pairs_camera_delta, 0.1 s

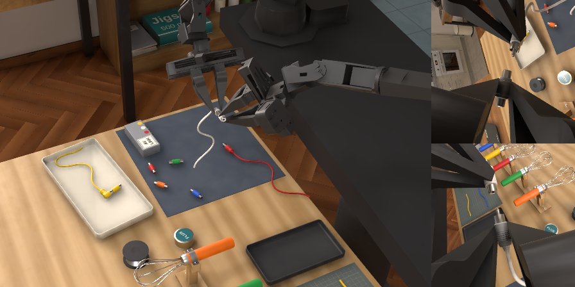R 1 -68 1348, 23 96 -16, -97 22 -11, 11. L 19 -50 1289, -81 34 47, 53 78 34, 10. Camera 1876, 3 -74 -67

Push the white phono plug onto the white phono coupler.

R: rotation rx=+0.0 ry=+0.1 rz=+0.0 grip=-5 | L: position x=+0 y=+0 z=+0 grip=-5
